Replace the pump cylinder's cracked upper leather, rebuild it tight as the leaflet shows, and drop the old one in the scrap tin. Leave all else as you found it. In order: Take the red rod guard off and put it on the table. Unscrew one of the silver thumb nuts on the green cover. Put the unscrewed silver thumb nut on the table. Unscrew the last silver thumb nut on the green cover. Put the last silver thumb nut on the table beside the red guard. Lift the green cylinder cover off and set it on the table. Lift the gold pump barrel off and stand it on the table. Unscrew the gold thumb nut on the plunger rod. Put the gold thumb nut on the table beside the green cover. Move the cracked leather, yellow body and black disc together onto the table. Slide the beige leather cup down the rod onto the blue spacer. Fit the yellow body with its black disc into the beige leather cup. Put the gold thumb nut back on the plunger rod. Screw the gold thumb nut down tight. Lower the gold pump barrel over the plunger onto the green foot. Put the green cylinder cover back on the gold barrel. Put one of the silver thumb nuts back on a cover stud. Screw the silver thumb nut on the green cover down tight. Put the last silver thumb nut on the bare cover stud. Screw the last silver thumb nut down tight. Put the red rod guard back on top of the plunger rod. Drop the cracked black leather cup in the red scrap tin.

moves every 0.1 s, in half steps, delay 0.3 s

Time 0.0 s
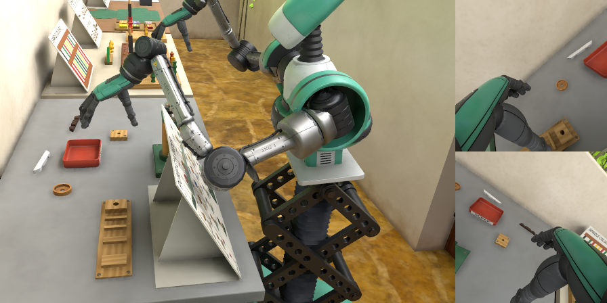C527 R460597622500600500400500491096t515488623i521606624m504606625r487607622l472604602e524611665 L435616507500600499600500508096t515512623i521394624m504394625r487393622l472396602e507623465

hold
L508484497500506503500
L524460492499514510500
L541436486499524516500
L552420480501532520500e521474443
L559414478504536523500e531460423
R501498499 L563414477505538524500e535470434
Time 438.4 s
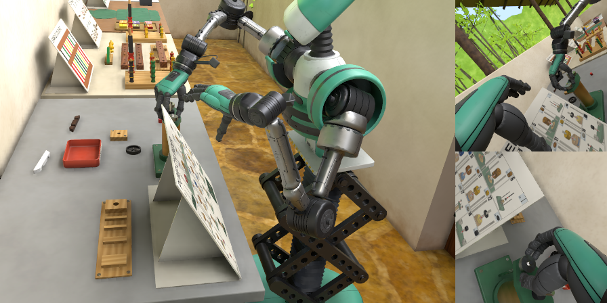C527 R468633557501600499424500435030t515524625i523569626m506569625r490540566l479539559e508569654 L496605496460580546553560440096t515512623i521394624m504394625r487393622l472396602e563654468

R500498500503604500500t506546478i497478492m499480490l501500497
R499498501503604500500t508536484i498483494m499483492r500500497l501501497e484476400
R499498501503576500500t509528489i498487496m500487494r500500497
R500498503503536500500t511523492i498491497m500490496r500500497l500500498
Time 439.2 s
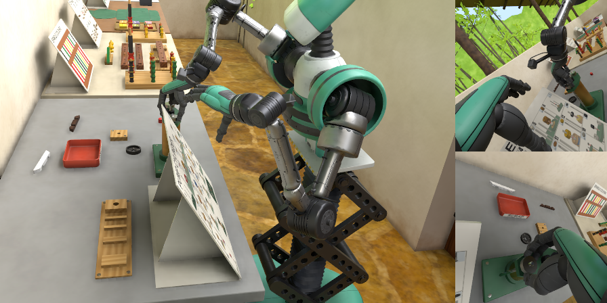C527 R469633556500600499412500547023t509528623i524565625m506566625r490540561l479540555e502560627 L496605496460580546553560440096t515512623i521394624m504394625r487393622l472396602e563654468

Rt497501500i500499500m500501501r500500502l500500501
Rt497500499i500500499m500502500
Rt499499499i500501499m500502500r500500501
Rt500499500i500502500m500503500
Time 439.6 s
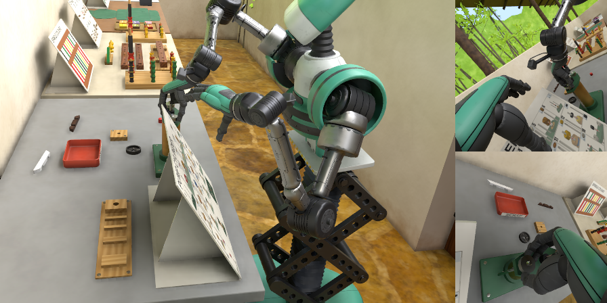C527 R469632557500600500412500547025t512526624i524567626m506566625r490540559l479540553e502560627 L496605496460580546553560440096t515512623i521394624m504394625r487393622l472396602e563654468

Rt501497500i500503500m500504500
Rt503495500i500504500m500504500r500500502l500500502
Rt504497500i500503500l501499503
Rt504499500
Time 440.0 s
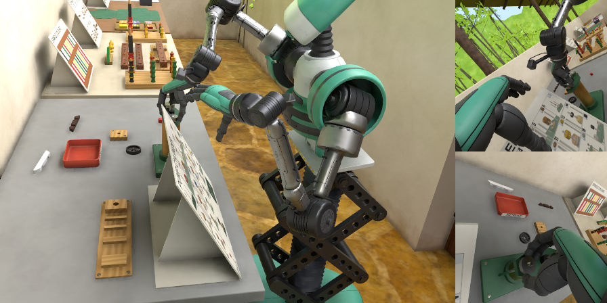C527 R469632556500600500412500547029t509524624i524568625m506569625r490540560l478540554e502560627 L496605496460580546553560440096t515512623i521394624m504394625r487393622l472396602e563654468

Rr500500502l500499503
Rr500500502l500500502
R500498500r500500502
R500486500r500500502l500500501
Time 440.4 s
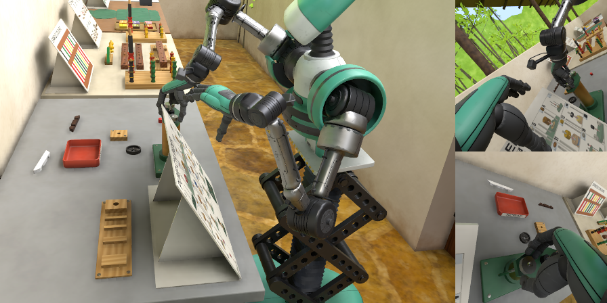C527 R469632556500600500412501547036t514521624i524572625m506572625r490540563l479539558e502560627 L496605496460580546553560440096t515512623i521394624m504394625r487393622l472396602e563654468

R500470500l500500501
R501460501
R501458501
R500462500
R500470500
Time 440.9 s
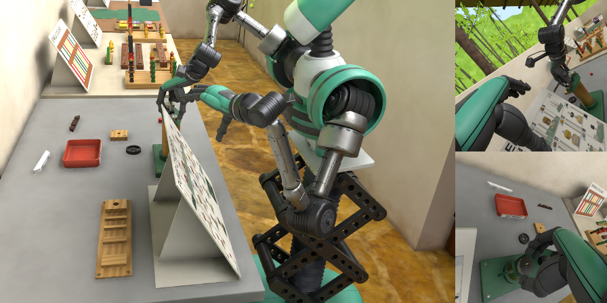C527 R468628556500600500412500547036t514521624i524572625m506572625r490540565l479539559e503559628 L496605496460580546553560440096t515512623i521394624m504394625r487393622l472396602e563654468

R500480500
hold
hold
hold
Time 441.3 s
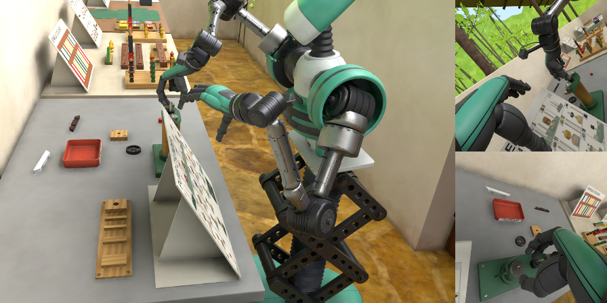C527 R469621557500600500412500547036t514521624i524572625m506572625r490540566l479539559e505557628 L496605496460580546553560440096t515512623i521394624m504394625r487393622l472396602e563654468

Rt501499501i500503501m500499500
Rt501491502i498512502m499490494
Rt501479502i496523502m499478478
Rt500472499i495528498m500474460
Rt500476497i494520496m501485461
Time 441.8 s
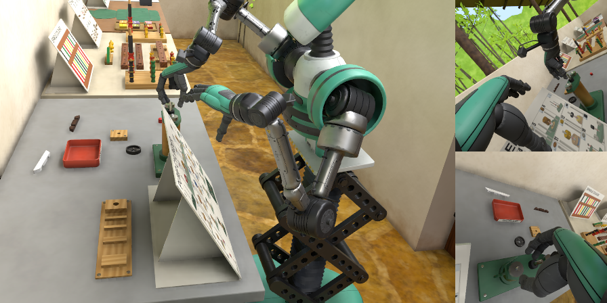C527 R468620557500600500412500547039t515519625i524576626m506569624r490540566l479539559e505557628 L496605496460580546553560440096t515512623i521394624m504394625r487393622l472396602e563654468

Ri495509497m501496477
Ri497506498m501498492
Rm500499495
Ri499499500
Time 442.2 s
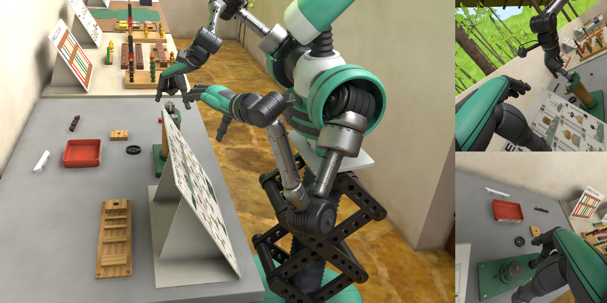C527 R468620557500600500412500547069t515489624i517602625m506545579r490540566l479539559e505557628 L496605496460580546553560440096t515512623i521394624m504394625r487393622l472396602e563654468

R496504516500496500500t500506501i499493501
R491514541500492500500t500511501i500489501e508504544
R485524566499486501500t500513501i500486501e514512570
R481530584499482501500t500513500i500487500e519522591
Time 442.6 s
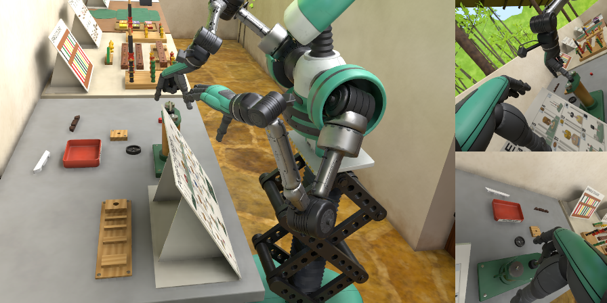C527 R468621558500600500411500546069t515489623i515602625m506544575r490540566l479539559e505557630 L496605496460580546553560440096t515512623i521394624m504394625r487393622l472396602e563654468

R479532593500480500500t500513500i500488500e524532600
R480534594500480500500t500513500i500488500e530542599
R482538593500480500500t500513500i500490500e538546596
R479538593500480500500t500505500i500495500e547548593
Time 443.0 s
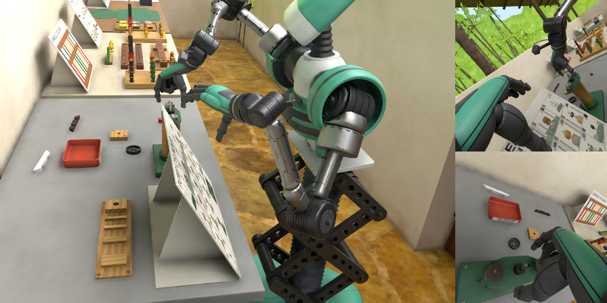C527 R464627574500600500406500535043t515506624i515585625m506544574r490540566l479539559e509561648 L496605496460580546553560440096t515512623i521394624m504394625r487393622l472396602e563654468

R479538593500480500500t500502500i500497500e549560585
R479536593499482501500t500502500e555574582
R480540591500482500500t500503500e559580575
R479540593501480501500t501511499i501488498m500500499r500501499l500500499e563580562
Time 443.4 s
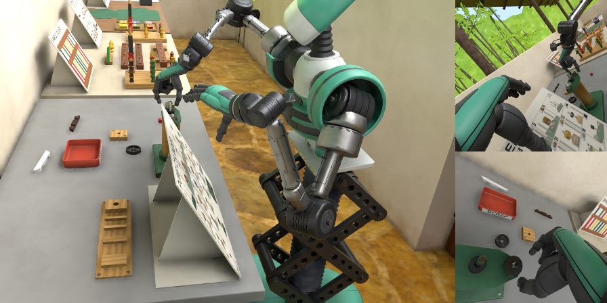C527 R460635595501600500402501520029t515516624i515576625m506544574r490540566l479539559e518573668 L496605496460580546553561440096t515512623i521394624m504394625r487393622l472396602e563654468

R479540593501480501500t500502500i500499500m501500500r500501500l501500500
R479542593499482501500m500500501
R480544588499482501500m500500501l500500501
R480546588500480500500
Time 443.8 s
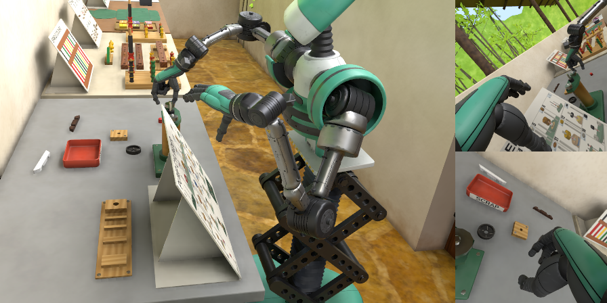C527 R455644615501600500400501505018t516523624i516569625m506543574r490540565l479539559e532589682 L496605496460580546553560440096t515512623i521394624m504394625r487393622l472396602e563655468

R480546586501482501500t500499500
R481548584501482501500
R483550574500484500500
R486548561499488501500
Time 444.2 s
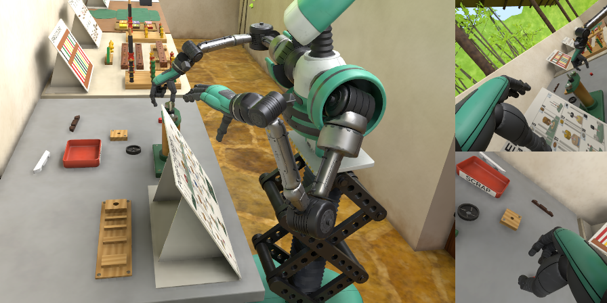C527 R451654634501600500400501491024t515520624i515574625m506543575r490541566l479539560e544598687 L496605496460580546553560440096t515512623i521394624m504394625r487393622l472396602e563654468

R491540541500492503500
R497534524501496501500
R498522511500498500500
hold
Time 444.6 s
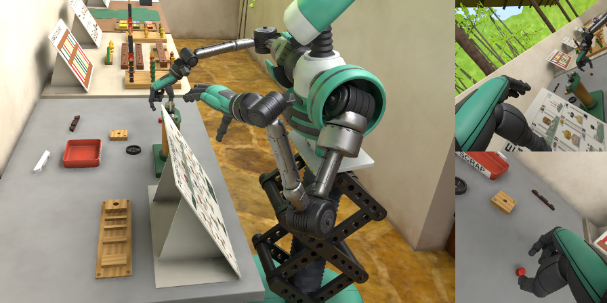C527 R448664647500600499402500481024t515519624i515574625m506543575r490541566l479539560e547600688 L496605496460580546553560440096t515512623i521394624m504394625r487393622l472396602e563655468

hold
R501500499
hold
R500504500
